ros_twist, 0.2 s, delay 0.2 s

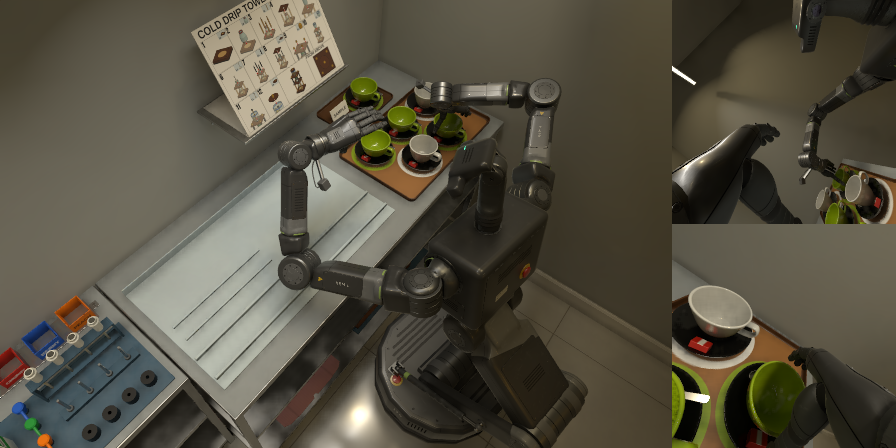R 514 -438 74, 0 -2 -100, 2 -100 2, 96, tips 15 -24 116, 21 117 117, 4 118 119, -13 118 115, -28 113 96. L 470 49 347, 13 -79 -60, 43 59 -69, 96, tips 15 24 117, 21 -117 117, 3 -118 118, -12 -118 115, -28 -115 94. Base. Camera -193 750 1284, 43 -39 -81, -67 -74 0

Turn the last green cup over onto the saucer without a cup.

right_twist: {linear: {x: 0.011, y: 0.073, z: 0.159}, angular: {x: 0.00, y: 0.00, z: 0.00}}
right_gripper: {position: 0.096}
right_thumb: {thumb_x: 0.000, thumb_y: 0.000, thumb_z: 0.000}
right_index: {index_x: 0.000, index_y: 0.000, index_z: 0.000}
right_middle: {middle_x: 0.000, middle_y: 0.000, middle_z: 0.000}
right_ring: {ring_x: 0.000, ring_y: 0.000, ring_z: 0.000}
right_little: {little_x: 0.000, little_y: 0.000, little_z: 0.000}
left_twist: {linear: {x: -0.002, y: -0.001, z: 0.001}, angular: {x: 0.00, y: 0.00, z: 0.00}}
left_gripper: {position: 0.096}
left_thumb: {thumb_x: 0.000, thumb_y: 0.000, thumb_z: 0.000}
left_index: {index_x: 0.000, index_y: 0.000, index_z: 0.000}
left_middle: {middle_x: 0.000, middle_y: 0.000, middle_z: 0.000}
left_ring: {ring_x: 0.000, ring_y: 0.000, ring_z: 0.000}
left_little: {little_x: 0.000, little_y: 0.000, little_z: 0.000}
cmd_vel: {linear: {x: 0.000, y: 0.000}, angular: {z: 0.00}}
